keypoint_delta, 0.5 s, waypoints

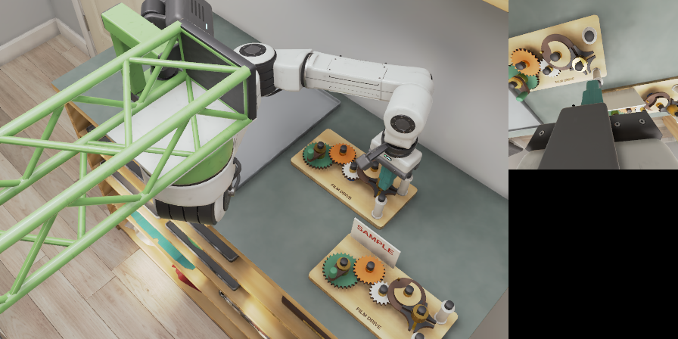R 273 971 693, 0 100 -1, 69 0 -73, 0. Base. Camera 1916, -1 80 60, 100 2 0

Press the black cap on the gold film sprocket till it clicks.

R509521539 B500500500
